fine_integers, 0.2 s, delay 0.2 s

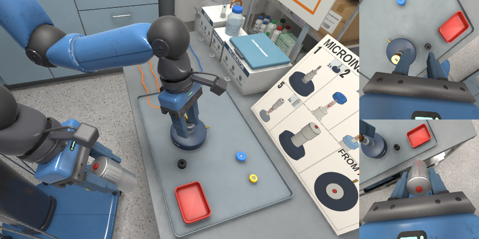R 402 -116 168, 51 1 -86, 3 -100 0, 46. L 561 25 137, 22 -15 -97, -57 -82 0, 40. Camera 521 -291 564, 4 62 -79, 100 -1 4
40227,-11584,16755,-30193,-372,-8351,4621,56060,2451,13709,29031,-9065,3854,3968

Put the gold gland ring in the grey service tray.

40205,-11583,16820,-30193,-370,-8367,3624,57058,6907,14830,27887,-7969,7591,4233
